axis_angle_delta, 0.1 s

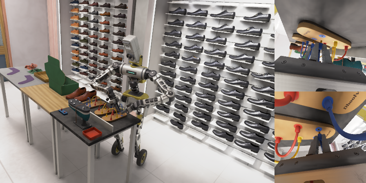R 349 19 62, -5 53 -84, -100 -9 1, 12. L 367 81 63, 7 -78 -62, 100 10 0, 12. Base. Camera 1879 913 944, -85 -39 -36, -45 89 10

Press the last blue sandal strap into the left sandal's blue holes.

right position: 0.0 0.1 0.1; rotation: -0.08 -0.21 -0.97 0.2; gripper: 0.0
left position: 0.0 0.0 0.0; gripper: 0.0
base: 0.0 0.0 0.0
